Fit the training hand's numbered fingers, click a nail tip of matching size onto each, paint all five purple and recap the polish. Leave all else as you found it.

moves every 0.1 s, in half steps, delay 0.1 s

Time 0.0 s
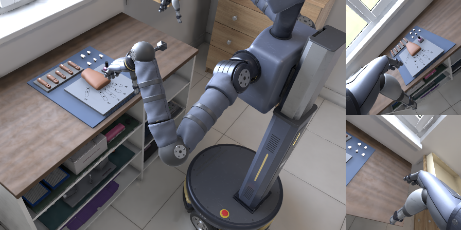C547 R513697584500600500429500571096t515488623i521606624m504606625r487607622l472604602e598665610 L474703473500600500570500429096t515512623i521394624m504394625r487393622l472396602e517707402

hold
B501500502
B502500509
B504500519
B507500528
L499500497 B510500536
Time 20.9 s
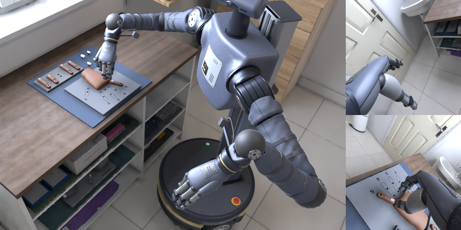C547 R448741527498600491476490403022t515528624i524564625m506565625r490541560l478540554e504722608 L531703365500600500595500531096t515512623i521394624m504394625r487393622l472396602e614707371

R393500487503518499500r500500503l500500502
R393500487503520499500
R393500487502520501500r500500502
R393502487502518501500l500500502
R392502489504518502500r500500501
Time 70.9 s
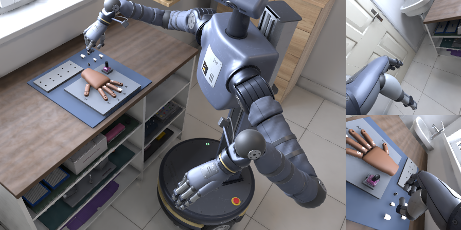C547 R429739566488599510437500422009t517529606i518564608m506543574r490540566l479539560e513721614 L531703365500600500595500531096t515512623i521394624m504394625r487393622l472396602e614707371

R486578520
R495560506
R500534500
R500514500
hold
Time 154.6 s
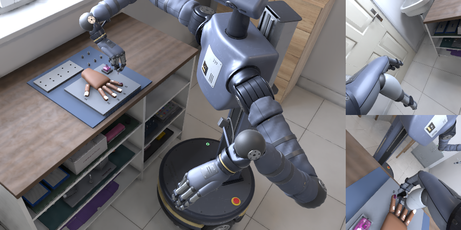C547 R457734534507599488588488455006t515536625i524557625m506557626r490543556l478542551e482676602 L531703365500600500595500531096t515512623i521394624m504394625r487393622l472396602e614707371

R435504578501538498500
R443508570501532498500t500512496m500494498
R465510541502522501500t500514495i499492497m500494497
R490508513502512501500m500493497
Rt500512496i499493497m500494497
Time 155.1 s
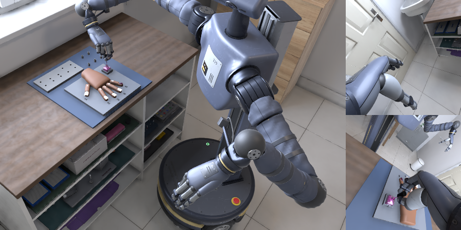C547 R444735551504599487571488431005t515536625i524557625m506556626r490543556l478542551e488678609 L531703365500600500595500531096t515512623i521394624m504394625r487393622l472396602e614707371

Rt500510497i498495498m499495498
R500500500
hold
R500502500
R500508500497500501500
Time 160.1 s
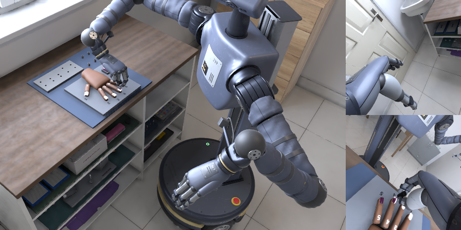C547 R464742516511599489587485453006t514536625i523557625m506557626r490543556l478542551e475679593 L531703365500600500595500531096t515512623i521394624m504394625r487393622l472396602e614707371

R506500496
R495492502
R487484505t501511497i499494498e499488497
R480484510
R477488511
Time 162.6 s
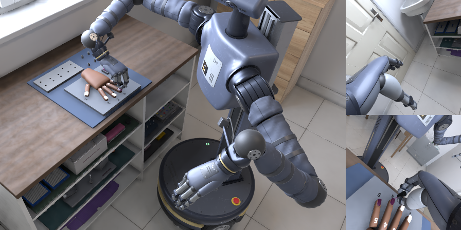C547 R464742514512599489587484453006t514536625i524557625m506557626r490543556l478542551e475679592 L531703365500600500595500531096t515512623i521394624m504394625r487393622l472396602e614707371

R482460534500512500500
R468456558500516500500
R458470575501518498500
R451490585501518498500e532498539
R448502588500518500500t501512496i498493497e529500533
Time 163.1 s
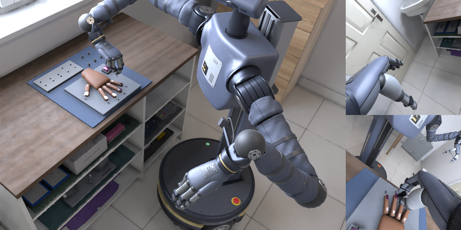C547 R457733528511599487579484441006t515536625i524557625m506556626r490543556l478542551e481676600 L531703365500600500595500531096t515512623i521394624m504394625r487393622l472396602e614707371

R450502587500516500500t501510497e523504526
R454504584502514501500i499494498e516506518
R458508575502512501500t501512496i499493497e510504511
R474510545500508500500t501513495m500494497e503502504
R491508514t501512496m500495497e502502501
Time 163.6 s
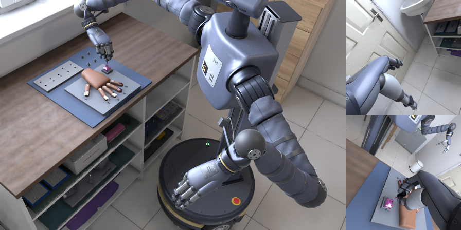C547 R444735550509599486571483431005t514536625i524557625m506556626r490543556l478542551e487677607 L531703365500600500595500531096t515512623i521394624m504394625r487393622l472396602e614707371

R498502499502502501500t501510497i499494498m500496498e498502499
R501500498e498500499
Re498500499
hold
hold
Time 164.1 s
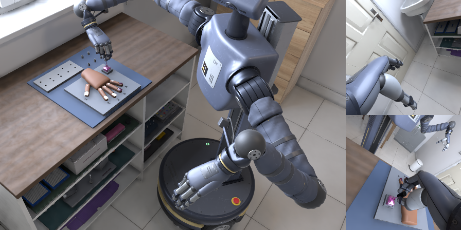C547 R444735551509599486570484430005t514536625i524556625m506556625r490543556l478542551e487677607 L531703365500600500595500531096t515512623i521394624m504394625r487393622l472396602e614707371

R501504498501500503500
R504510497501500507500
R503516499
R500518500
R500520500
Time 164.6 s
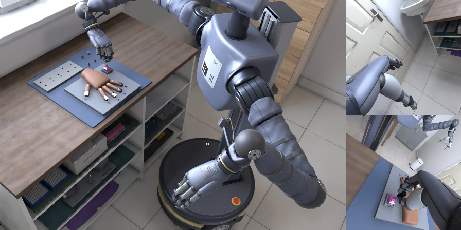C547 R444738550506599487570486430005t514536625i524556625m506556625r490543556l478542551e488678608 L531703365500600500595500531096t515512623i521394624m504394625r487393622l472396602e614707371

R500520500
R500518500
R500516500
hold
hold
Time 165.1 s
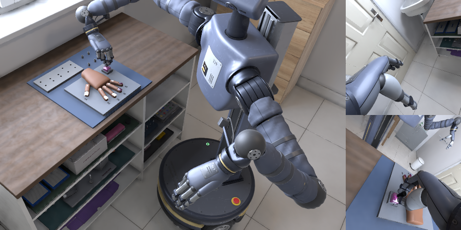C547 R444743550506599486570486430005t514536625i524556625m506556625r490543556l478542551e487679607 L531703365500600500595500531096t515512623i521394624m504394625r487393622l472396602e614707371

hold
hold
R500492500
R500482500
R500476500
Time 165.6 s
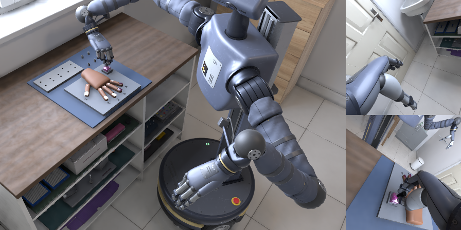C547 R444742550506599486570486430005t514536625i524556625m506556625r490543556l478542551e487679607 L531703365500600500595500531096t515512623i521394624m504394625r487393622l472396602e614707371

R500474500
R500476500
R501478498
R504484486
R509488471500498500500
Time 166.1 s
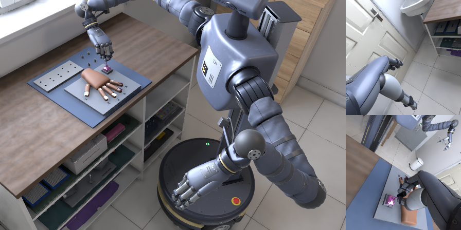C547 R444735550506599486570486430005t514536625i524556625m506556625r490543556l478542551e488678608 L531703365500600500595500531096t515512623i521394624m504394625r487393622l472396602e614707371

R516492448e486492487
R520494425500498500500e481488480
R524496412498498499500e475492473
R528500407498498499500e474496470
R528500407500498500500t502511497i498494498e471496464
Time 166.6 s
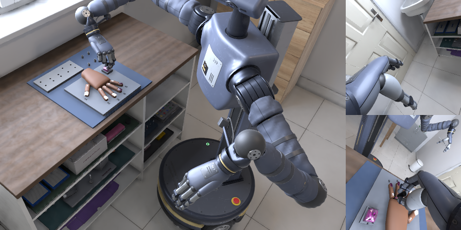C547 R449734532506599486571486431005t514536625i524556625m506556625r490543556l478542551e484676604 L531703365500600500595500531096t515512623i521394624m504394625r487393622l472396602e614707371

R527500409500498500500e471494462
R524510416e470502460
R521520428498498499500t502512496m500495498e474502461
R512524459t501511497e483504474
R503520488e494510493
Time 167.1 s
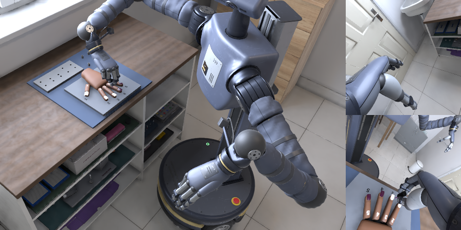C547 R456737509507599487573486433005t515536625i524557625m506557625r490543556l478542551e476675593 L531703365500600500595500531096t515512623i521394624m504394625r487393622l472396602e614707371

R500512500499500502500t501510497m500496499
hold
Rm500496498
hold
hold
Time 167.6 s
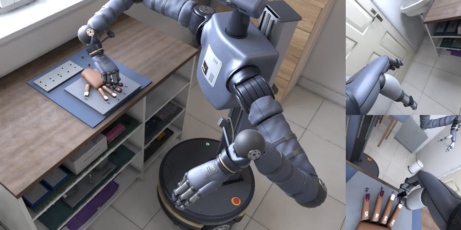C547 R456739509506599487573486433006t515536625i524557625m506557626r490543556l478542551e475677592 L531703365500600500595500531096t515512623i521394624m504394625r487393622l472396602e614707371

R503510504
R505518504499500502500
R505516504
R501510503
R498504504
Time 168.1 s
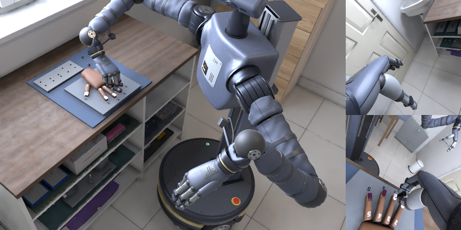C547 R456742510506599486573486433006t515536625i524557625m506557626r490543556l478542551e475678593 L531703365500600500595500531096t515512623i521394624m504394625r487393622l472396602e614707371

R496502503
R500500500
R504498495
R509498491
R512500488
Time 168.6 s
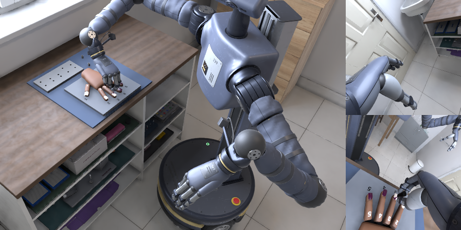C547 R457742509506599486573486433006t515536625i524557625m506557626r490543556l478542551e475678593 L531703365500600500595500531096t515512623i521394624m504394625r487393622l472396602e614707371

R514502489
R514502489
R511502492
R505500494
R497492501
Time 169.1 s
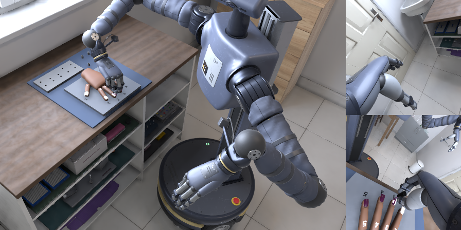C547 R460742507506599486573487433006t515536625i524557625m506557626r490543556l478542551e475678592 L531703365500600500595500531096t515512623i521394624m504394625r487393622l472396602e614707371

R488484507
R481482513e502486501
R479488517
R486494511
hold
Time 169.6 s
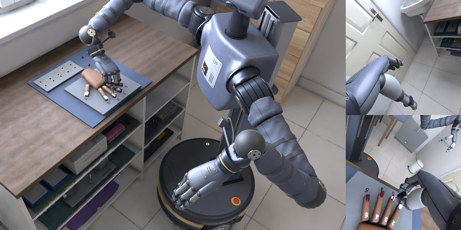C547 R456739509506599486573486433006t515536625i524557625m506557626r490543556l478542551e475676592 L531703365500600500595500531096t515512623i521394624m504394625r487393622l472396602e614707371

R500500500
hold
hold
R502510501503500499500
R505518503504500497500t500510497
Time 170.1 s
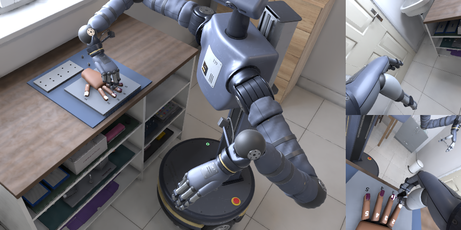C547 R456739509506599486573487433006t515536625i524557625m506557626r490543556l478542551e475676592 L531703365500600500595500531096t515512623i521394624m504394625r487393622l472396602e614707371

R504516502
R499510502
hold
R499502502
R500502500
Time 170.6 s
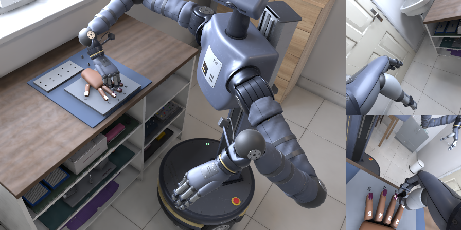C547 R456742510507599488573487433006t514536625i524557625m506557626r490543556l478542551e475678592 L531703365500600500595500531096t515512623i521394624m504394625r487393622l472396602e614707371

R504500497
R509500491t500512496
R512500488t500510497
R514502489t501510497
R512502488
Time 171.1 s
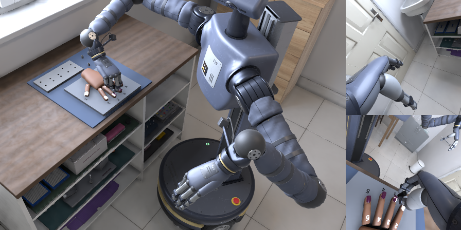C547 R458742508507599488573487433005t514536625i524557625m506557626r490543556l478542551e475678591 L531703365500600500595500531096t515512623i521394624m504394625r487393622l472396602e614707371

R511502490t501511497
R505500494m500495498
R497492501t501510497
R488484507
R481482513t502510497
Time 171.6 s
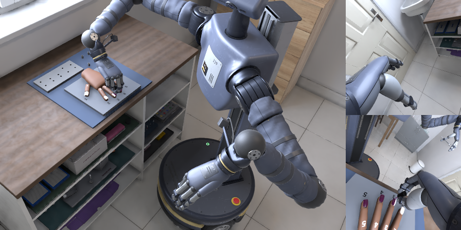C547 R459741507507599488573487433006t514536625i524557625m506557626r490543556l478542551e474678591 L531703365500600500595500531096t515512623i521394624m504394625r487393622l472396602e614707371

R478488514
R486494511
hold
hold
hold
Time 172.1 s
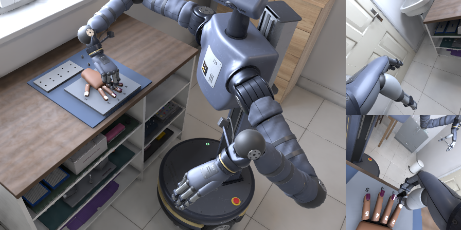C547 R456739509507599488573486433006t514536625i524557625m506557626r490543556l478542551e475677592 L531703365500600500595500531096t515512623i521394624m504394625r487393622l472396602e614707371

R501510498498500499500
R499518497e496502494
R498516499499500497500
R500510500
R499506502
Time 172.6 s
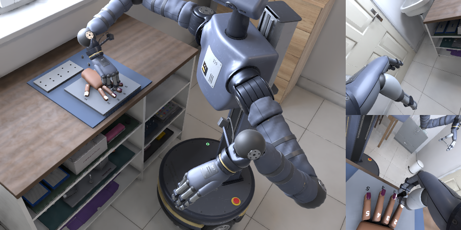C547 R456742509508599487573485433006t514536625i524557625m506557626r490543556l478542551e474678591 L531703365500600500595500531096t515512623i521394624m504394625r487393622l472396602e614707371

R498502504
R500502500t502512496
R504500495t502513495i498492497
R509500491t502515495m500494498
R511500490t502512496m500495498
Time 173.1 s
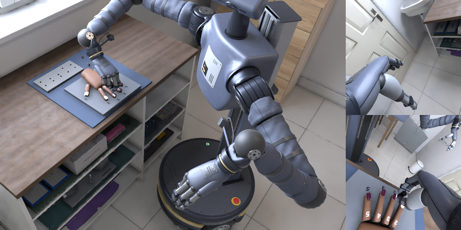C547 R456742508508599487573485433005t514537624i523557625m506557626r490543556l478542551e474678591 L531703365500600500595500531096t515512623i521394624m504394625r487393622l472396602e614707371

R514502489t501510497i499493498m500496498
R514504489
R511502490t502511497m500495498
R507498494t502512496i498492497
R501484503
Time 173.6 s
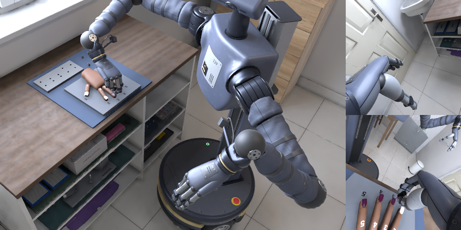C547 R459743506508599487573485433005t514536625i524557625m506557626r490543556l478542551e474678590 L531703365500600500595500531096t515512623i521394624m504394625r487393622l472396602e614707371

R494466517t502510497i498494497m500496498
R485458546500502500500e520484532
R474460574e529484542
R466476595500502500500t501510497e533494547
R464494605500502500500e534502545
